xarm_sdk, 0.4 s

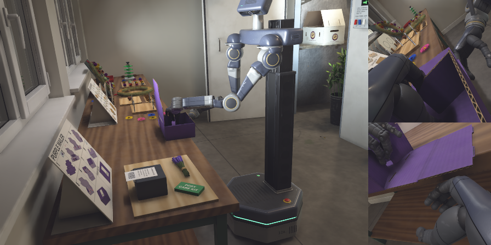R 422 -237 685, 10 91 -41, 99 -11 0, 40, tips 15 19 124, 21 74 126, 4 74 126, -13 75 122, -27 76 109. L 519 -154 777, -2 -38 -93, 4 92 -38, 36, tips 15 10 123, 20 -37 115, 5 -44 114, -10 -37 106, -32 -88 109. Base. Camera 932 1650 1346, -24 -92 -30, -96 27 -7
right.set_servo_cartesian([421.6, -237.5, 684.8, 179.8, -65.8, 83.8])
right.set_gripper_position(353)
right.move_thumb(14.9, 19.3, 124.3)
right.move_index(21.4, 73.9, 125.7)
right.move_middle(4.0, 74.5, 125.6)
right.move_ring(-12.7, 74.9, 121.7)
right.move_little(-27.2, 76.3, 109.5)
left.set_servo_cartesian([519.0, -154.2, 777.0, -157.7, -0.2, 177.6])
left.set_gripper_position(315)
left.move_thumb(15.5, 10.2, 123.0)
left.move_index(19.8, -36.9, 115.2)
left.move_middle(4.8, -43.9, 114.1)
left.move_ring(-9.9, -37.4, 105.7)
left.move_little(-31.9, -88.3, 108.9)
base.move(0.0, 0.0, 0.0)

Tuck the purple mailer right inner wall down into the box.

right.set_servo_cartesian([425.9, -235.5, 730.2, 176.5, -65.4, 88.0])
right.set_gripper_position(351)
right.move_thumb(15.0, 20.0, 124.3)
right.move_ring(-12.4, 74.8, 121.5)
right.move_little(-27.1, 76.4, 109.5)
left.set_servo_cartesian([517.8, -154.7, 766.9, -156.1, -0.2, 177.2])
left.set_gripper_position(330)
left.move_thumb(10.0, 7.1, 123.2)
left.move_index(20.6, -48.3, 117.8)
left.move_middle(4.7, -43.3, 113.5)
left.move_ring(-10.8, -44.7, 112.9)
left.move_little(-32.0, -88.4, 108.9)
